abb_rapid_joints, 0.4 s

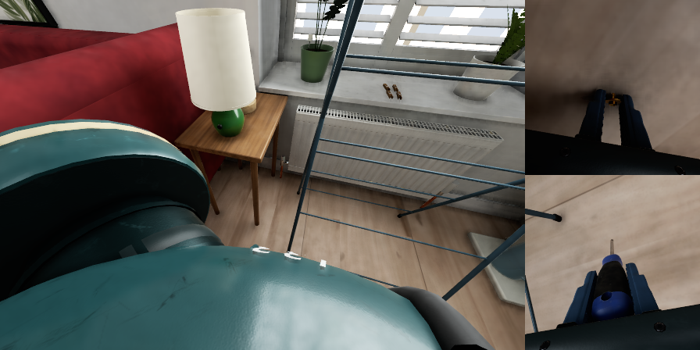R joints 54 38 -126 89 -158 62 -11, 342 -307 206, 30 -36 -88, -92 -36 -16, 32. L joints -3 30 -113 27 -100 -14 80, -46 400 16, -4 -4 -100, 76 -65 0, 18. Torso joints 16. Base. Head 42 48. Camera 88 53 942, 50 45 -74, 67 -74 0
T_ROB_R: MoveAbsJ [53.6,38.2,-125.8,89.1,-158.3,61.5,-10.9], vmax, fine, tool0;
T_ROB_R: g_MoveTo 32.4;
T_ROB_L: MoveAbsJ [-3.5,29.8,-113.0,27.2,-100.0,-13.6,79.5], vmax, fine, tool0;
T_ROB_L: g_MoveTo 17.8;
Set_torso [16.2];
Set_base [0.0,0.0,0.0];
Set_head [42.0,48.1];

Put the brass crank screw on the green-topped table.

T_ROB_R: MoveAbsJ [53.6,38.2,-125.8,89.2,-158.3,61.6,-10.9], vmax, fine, tool0;
T_ROB_R: g_MoveTo 0.0;
T_ROB_L: MoveAbsJ [-2.9,39.4,-100.2,44.6,-66.6,-8.3,33.4], vmax, fine, tool0;
T_ROB_L: g_MoveTo 0.2;
Set_base [0.0,-0.2,0.0];
Set_head [41.8,48.0];
